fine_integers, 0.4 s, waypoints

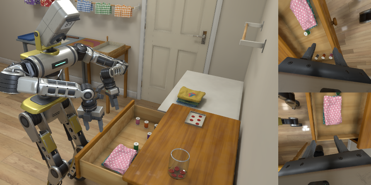R 483 -168 961, 5 13 -99, 96 26 8, 60. L 395 130 905, 29 -2 -96, -82 52 -25, 57. Base. Camera 1090 -874 1644, -42 78 -46, 87 49 5
48252,-16780,96109,-18776,-24671,-2063,6025,39460,13036,90512,-14134,25207,-2331,5728,0,0,0

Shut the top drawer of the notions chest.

48250,-16772,96115,-18775,-24674,-2065,6025,34903,10154,89294,-8526,25781,-1077,6028,6,1,0
